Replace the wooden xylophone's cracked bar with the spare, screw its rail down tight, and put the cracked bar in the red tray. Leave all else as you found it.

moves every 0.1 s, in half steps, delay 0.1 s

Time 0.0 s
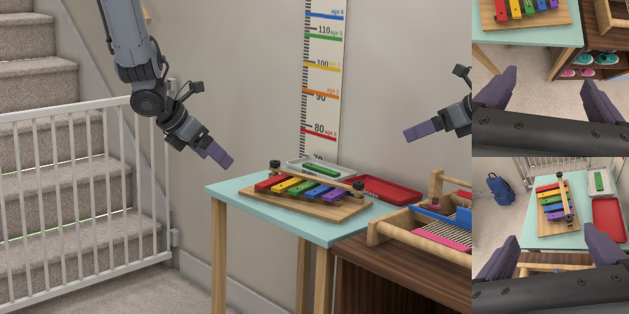C517 R604587603434552554565504576094e683482561 L494601595564571529546495411094e449489526

hold
R488488498e503498513 L498486490
R468470492e504494531 L493464474
R449466489483510511500e503498547 L480456451495486506500
R438472486458526528500e498506539 L471460431486462518500
R505500503500502500500 L505506512501504498500
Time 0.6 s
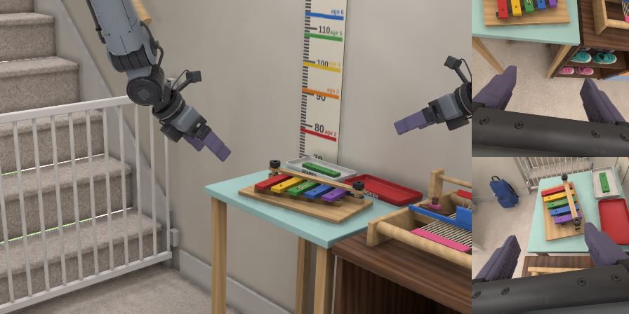C517 R599583601434553554566507575094e684481566 L491594587558575532554494416094e442483519

hold
hold
hold
R502500501
hold
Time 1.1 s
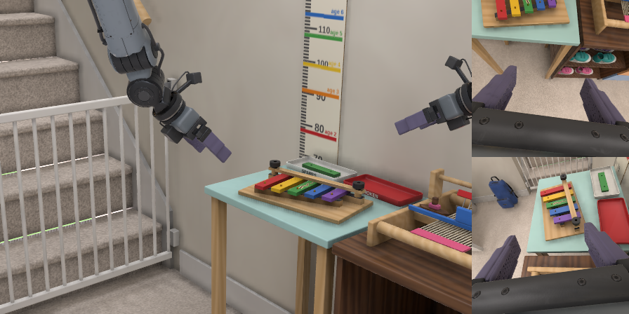C517 R599583601434553554567508574094e684481565 L493595590562573530549494413094e443484521

B501501496
B502502491
B504504484
B506506477
B507507470
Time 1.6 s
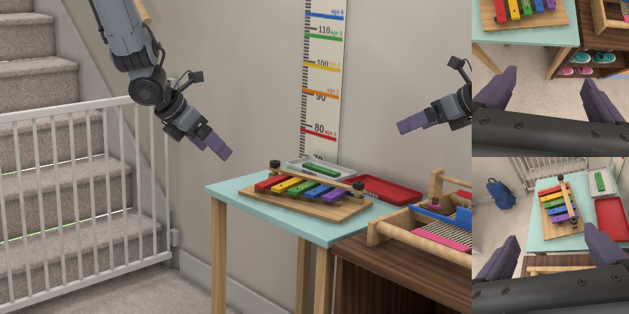C517 R601583600436553556569508572094e684481562 L494595593563572528545495411094e442484524

B509508464
B510509458
B512511453
B514512447
B515513442
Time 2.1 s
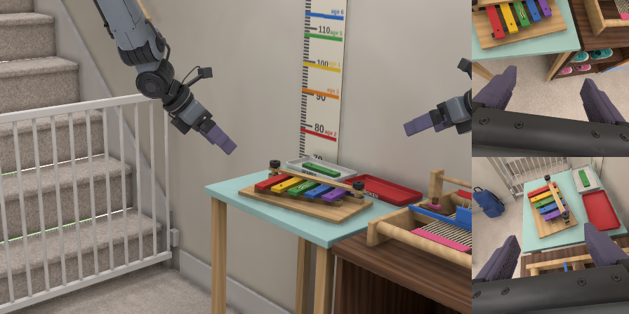C517 R606583595447553567581508558094e681481542 L499595607567572516529495404094e436484550

B516514437
B517515433
B518516429
B519516426
B520517423
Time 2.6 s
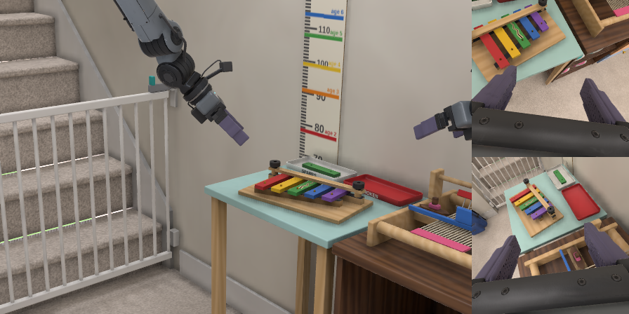C517 R611583585466553578593508535094e670481514 L511595625569572498502495400094e436484586

B520517421
B521518419
B521518418
B521518417
B521518417
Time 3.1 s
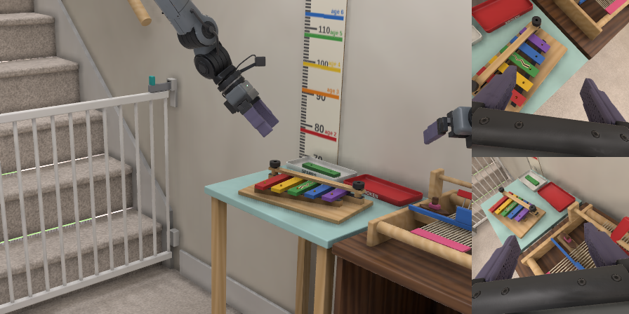C517 R614583574490553584599508507094e653481492 L529595640566572479474495403094e444484619

B521518418
B521517420
B521517422
B520517424
B519516426
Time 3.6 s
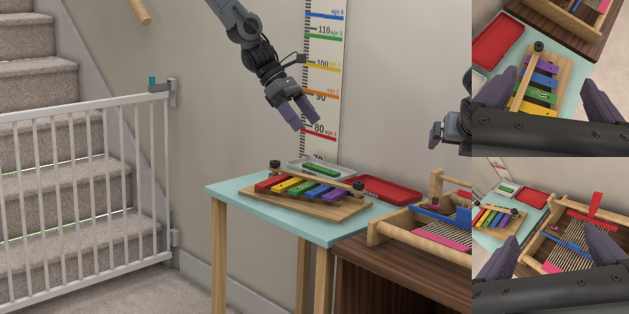C517 R613583561516553584597508477094e625481471 L553595649556572459446495416094e466484657

B518515430
B517515434
B515514438
B514513443
B513511448
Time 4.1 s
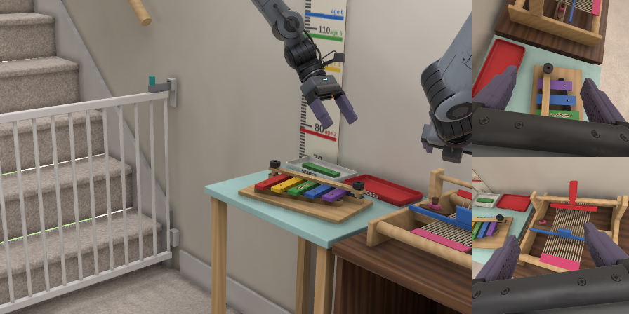C517 R609583551537553577588508452094e597481460 L574595652544572447426495433094e492484682

B512510454
B510509460
B508508466
B507507472
B505505479
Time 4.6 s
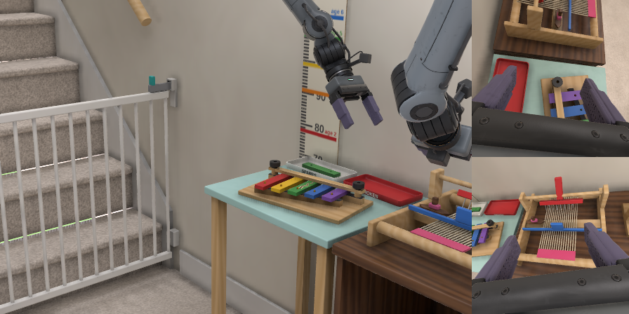C517 R606583545549553570579508439094e578481458 L587595650534572440417495445094e513484693

B503503486
B502502492
hold
hold
hold
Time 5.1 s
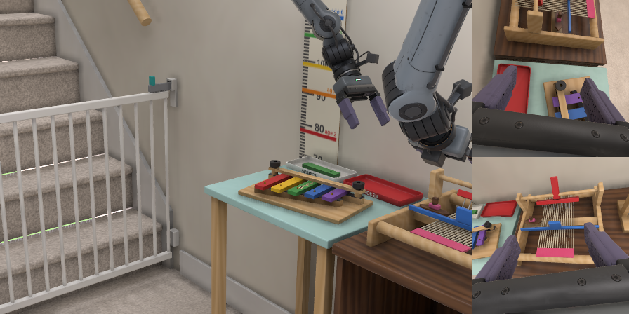C517 R605583544551553568577508436094e572481458 L590595650532573439414495448094e519484696

hold
hold
R495480522e521498499 L485478503
R490462542505504507500e539500502 L467458508502496501500
R487468556520520531500e529506504 L444458521511474510500
R483482559534536556500 L425468527519452516500
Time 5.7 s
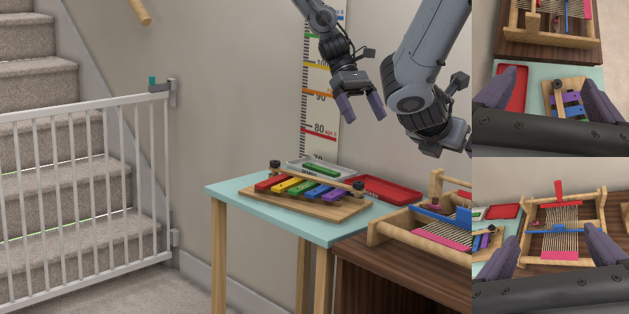C517 R604579548551553568576510435094e576481458 L587591651533573440415495447094e514481700

R480490557543544569500 L411476533524434519500
R484494553545548573500 L407478535525424517500
R488498550543550574500 L410478535524418510500
R486498549541550573500 L412478535521414504500e401494491
R486498549540550575500 L412480535514410498500
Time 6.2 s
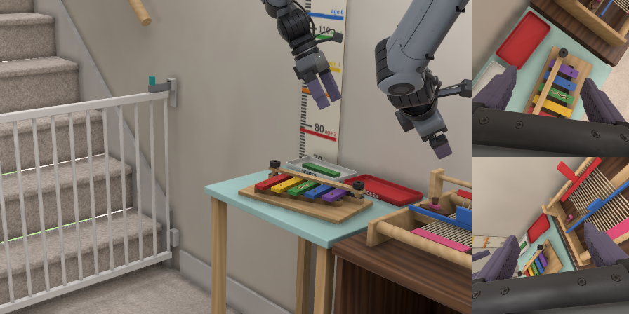C517 R600576564545557569519569431094e573486460 L564583660546587483464501407094e483474706

R486498549538550574500 L417480534509410491500
R487498547537550573500 L427484528503412486500
R485498546535552572500 L435486525498414478500
R488498545532552573500 L446486522490416472500
R487498547533554576500 L451488520485418468500e492546471
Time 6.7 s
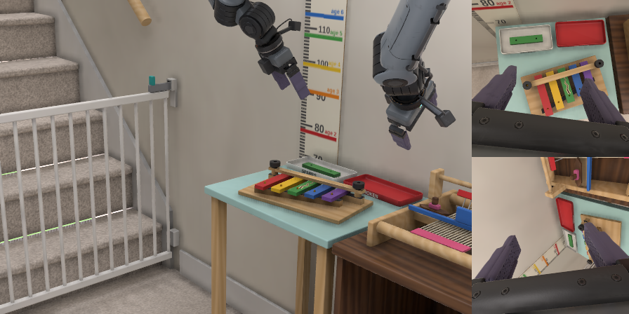C517 R596576577538560570439573470094e564492465 L542577668548583528546503411094e464478700

R489498548531554575500 L462490516482418461500
R487498547531556575500 L469492513479420458500e483552460
R485498546528556576500 L472494510477424457500e461548448
R487498547527556575500 L474496511477430457500e451538443
R487498547527558575500 L482496509484444462500e456528450
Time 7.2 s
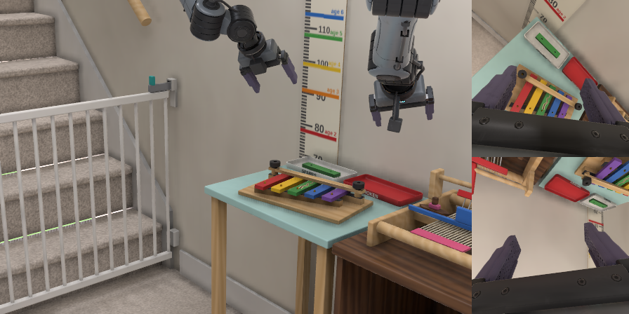C517 R592575590530564571405513529094e554500473 L531574672545575549589465471094e458489690

R487498547526558576500 L486496506487460473500e468518461
R488498545523558577500 L492498503494478486500e482512477
R488498545521560576500 L499498502498492495500
R488498545520560575500
R486498545518560574500
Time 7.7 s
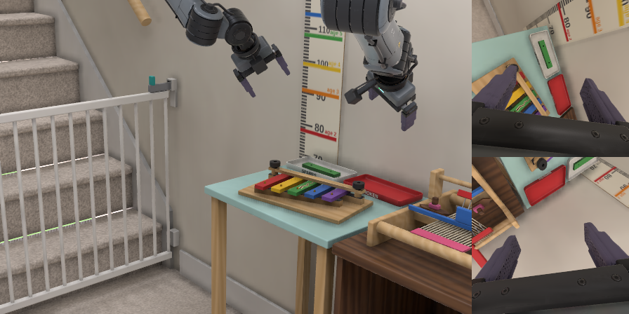C517 R589575603523567571452444568094e542507486 L528573673543571555583445505094e450493682

R487496543518562574500
R488498541515562575500
R488498541515562575500
R490498542513562574500e463504567
R489498539511562574500e488510545
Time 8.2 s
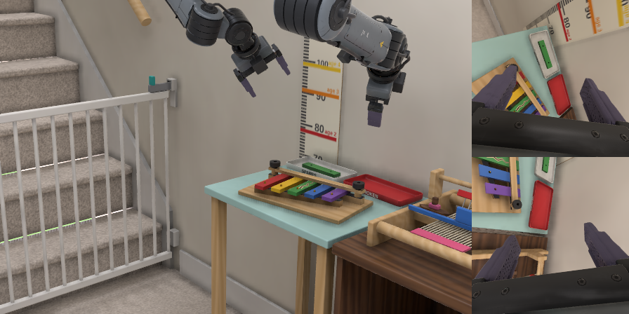C517 R585574615516569571541430559094e528510505 L528573673544571556583445505094e450493682

R490498537511564574500e509516527
R489498535510564573500e514516521
R489498535509560570500e512514524
R492498529505550559500e514514516
R495498522505538543500e509508514
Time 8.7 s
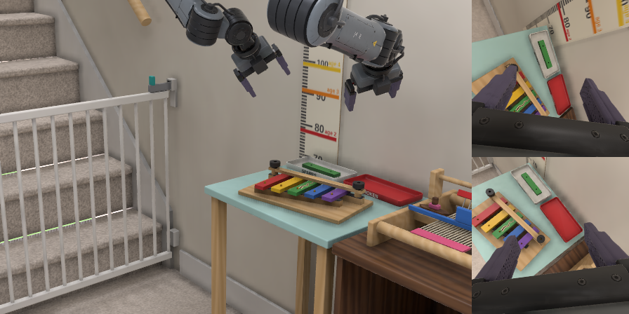C517 R582574626508570570599484504094e529514515 L528573673544571556583445505094e450493682

R497500510501522523500e499502511
R498500504
hold
L500500500
hold
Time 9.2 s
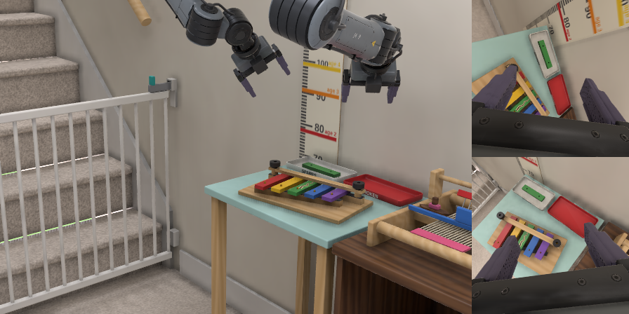C517 R581573629508571570600499490094e529515517 L528573673544571555583445505094e450493682

R500506500 L500506500
R500516500e500516500 L500516500e501518498
R500528500e500532500 L500528500e500532500
R500538500e500540500 L500540500e500542500
R500548500e502542501 L499548502e501544498
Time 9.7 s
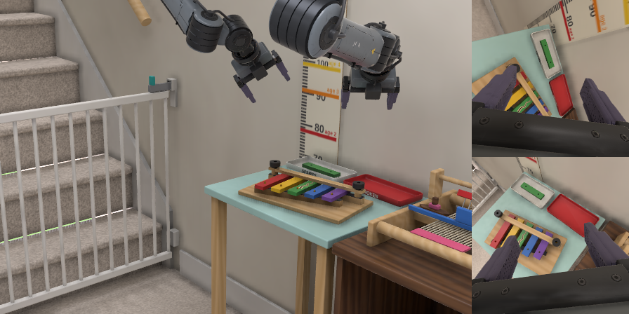C517 R581578629508571570600499490094e529518517 L528578673544571556583445505094e450497682

R500554500e502544501 L500554500e502546496
R500548500e500542500 L500546500e501544498
R501540498e500540500 L500540500e500542500
R500538500e500540500 L500538500e500542500
R500540500e500542500 L500540500e500542500
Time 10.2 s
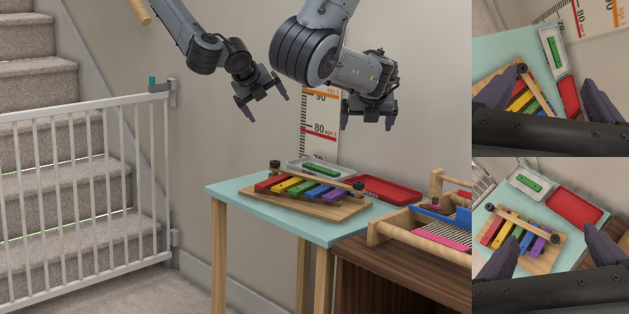C517 R581592629508571570600499490094e529532517 L528592673544571556583445505094e450511682

R500542500e500542500 L500540500e500542500
R500544500e500542500 L500544500e501544498
R500542500e500542500 L500542500e501544498
R500540500e500542500 L500540500e500542500
R500540500e500540500 L500542500e500542500
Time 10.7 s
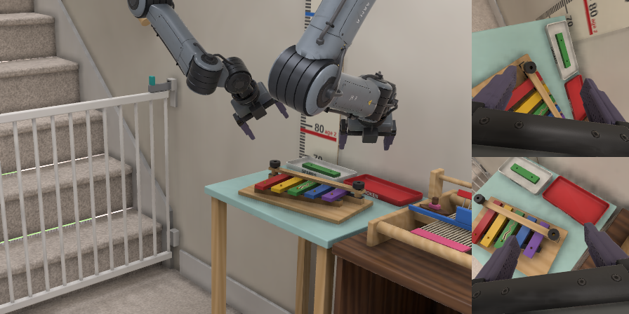C517 R582603629508571570600499490094e529542517 L528603673544571556583445505094e450521682

R500540500e500540500 L500542500e500542500
R500540500e500540500 L500540500e500542500
R500534500e498540499 L500532500e499540502
R500522500e496534498 L500522500e499532502
R500510500 L500510500
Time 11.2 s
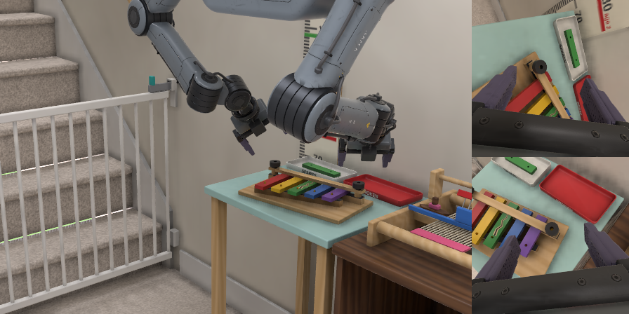C517 R581613628508571570600499490094e529553517 L528613673544571556583445505094e450532682

hold
hold
hold
L500502500
R500502500
R501510507488494496500 L503506504499508511500
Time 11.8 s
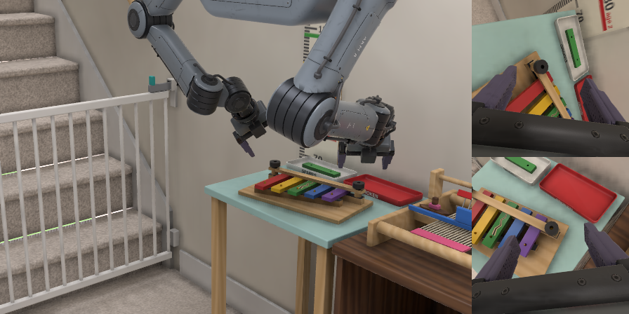C517 R581614628508571570600499490094e529555517 L528614673544571555583445505094e450534682

R502520514472486492500 L505514507496520525500
R502524522460482490500 L510516512494528533500
R501526521454480492500e599550535 L508516511495534536500
R500528518452478493500 L506516505495538536500
R501528516452474493500 L506514505497540537500
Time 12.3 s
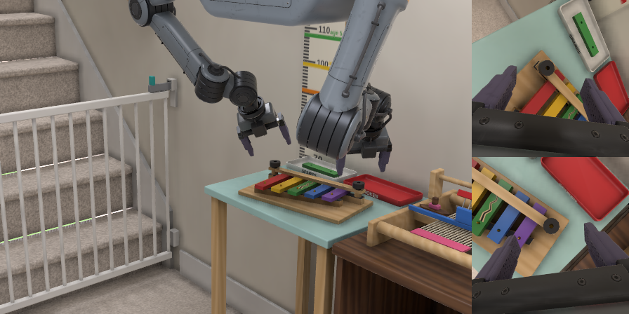C517 R581620633504589546599492507094e542563523 L529618675535583544594468485094e451526689

R502526517453472496500 L505512507498544535500
R503522515457464496500 L503512506497550532500
R502520514461454498500 L502512505498556535500
R501516512469454500500 L500512504499560533500
R503508508480462499500 L502510505500562531500
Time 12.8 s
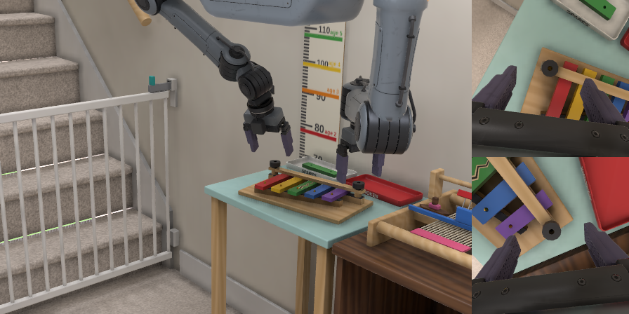C517 R582626637500600507590497543094e570568543 L531621677524592530582498443094e453518695

R499504502491478500500 L501510503499564529500
R500502500497492501500 L504510502498564526500
L503510504499564524500
R500500500 L504508505498564521500
L503508504496566521500
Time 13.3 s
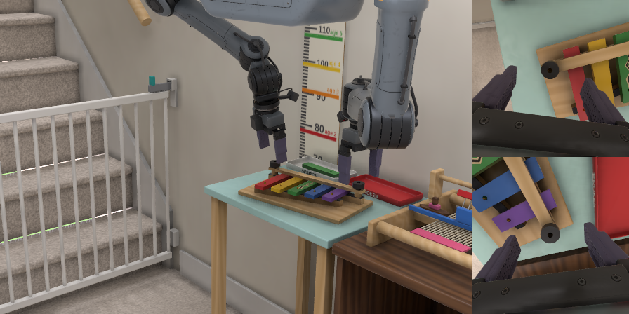C517 R582627638500600501583500556094e573568548 L532624679514597518532513406094e459519698

L503508504497566519500
L504506502496566516500
L503506504497566514500
L503506504495566513500e526496511
L504506502494566512500
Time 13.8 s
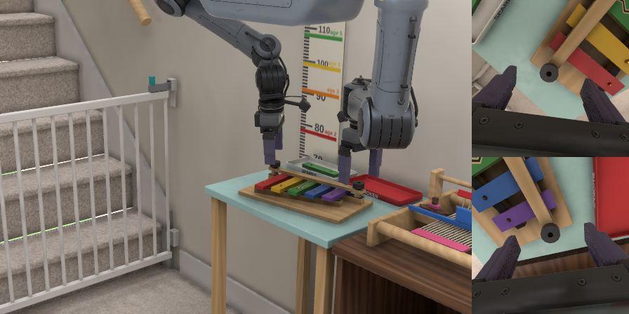C517 R582627638500600501583500556094e573568548 L532626680507599509467510406094e466519700

L504506505494566511500
L501506503495564509500
L501504503495554506500
L502502501495540504500
L501502503498522504500
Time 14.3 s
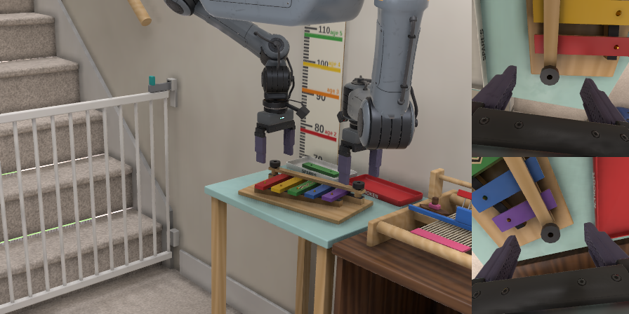C517 R582627638500600501583500556094e573568548 L533627680501600501421502439094e472519702

L500502500499508502500
hold
hold
R500512500498500499460 L500512500500500500460
R500524500498500499460 L500524500500500500460
